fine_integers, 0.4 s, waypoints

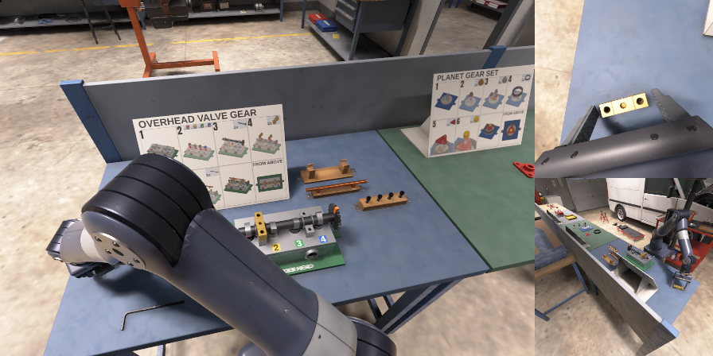R 413 478 24, 32 17 -93, 44 -90 -1, 90. Base. Head -11 46. Camera 20 139 666, 68 -14 -72, -20 -98 0
41257,47789,2353,-29188,-6750,-5466,8958,0,0,0,-1997,8010

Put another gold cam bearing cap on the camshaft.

41205,47783,2351,-29188,-6755,-5469,4613,-1,-9,0,-2001,8010
